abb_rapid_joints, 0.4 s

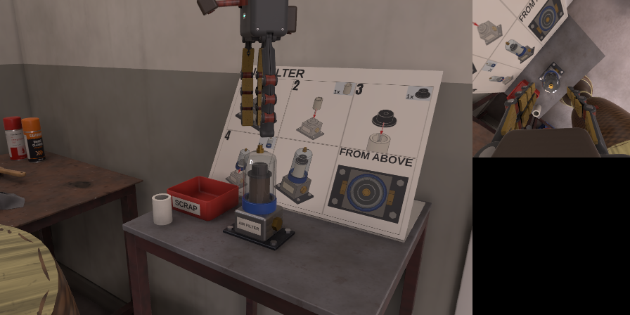R joints -14 6 19 108 0 47 39, 505 120 198, 0 0 -100, -43 -90 0, 72. Torso joints 249. Camera 154 -320 305, 54 79 -29, 82 -57 0
MoveAbsJ [-14.0,5.9,18.6,108.4,0.3,46.9,39.0], vmax, fine, tool0;
g_MoveTo 72.0;
Set_torso [249.3];

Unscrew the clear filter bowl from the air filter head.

MoveAbsJ [-14.0,8.8,21.4,108.5,0.2,41.3,55.5], vmax, fine, tool0;
